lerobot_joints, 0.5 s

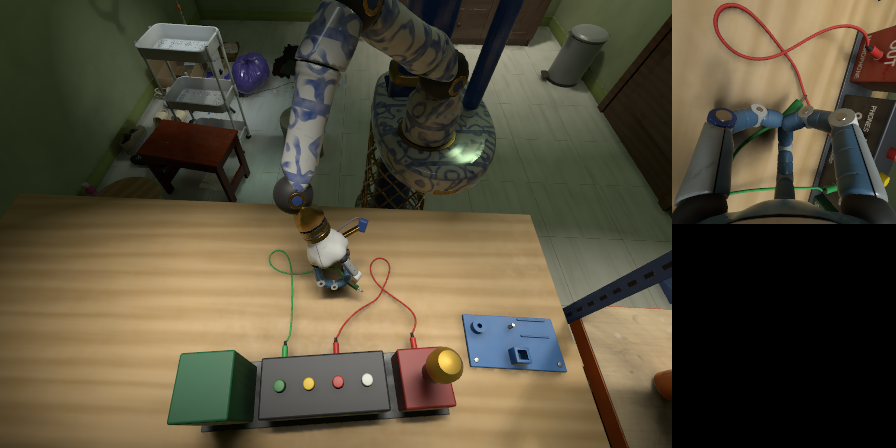R joints 62 46 23 102 25 41 -56, 479 -229 850, 33 42 -85, 94 -21 27, 1, tips 0 -10 132, 5 3 129, -8 7 133. Torso joints 531. Base. Camera 758 -252 1516, -55 0 -84, 0 100 -1
{"j1.pos": 61.9, "j2.pos": 46.2, "j3.pos": 22.6, "j4.pos": 101.7, "j5.pos": 24.7, "j6.pos": 41.0, "j7.pos": -56.1, "grip.pos": 1, "thumb_x.pos": 0.0, "thumb_y.pos": -9.6, "thumb_z.pos": 132.5, "index_x.pos": 4.9, "index_y.pos": 2.9, "index_z.pos": 128.9, "middle_x.pos": -7.9, "middle_y.pos": 6.5, "middle_z.pos": 133.3, "t1.pos": 530.5, "forward.pos": 0.0, "left.pos": 0.0, "turn_left.pos": 0.0}

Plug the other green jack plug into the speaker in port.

{"j1.pos": 62.8, "j2.pos": 46.0, "j3.pos": 19.3, "j4.pos": 93.5, "j5.pos": 27.9, "j6.pos": 43.5, "j7.pos": -47.4, "grip.pos": 0, "thumb_x.pos": 0.0, "thumb_y.pos": 2.6, "thumb_z.pos": 123.4, "index_x.pos": -5.1, "index_y.pos": -3.1, "index_z.pos": 120.9, "middle_x.pos": 9.2, "middle_y.pos": -5.4, "middle_z.pos": 118.3, "t1.pos": 530.5, "forward.pos": 0.1, "left.pos": 0.0, "turn_left.pos": 0.0}
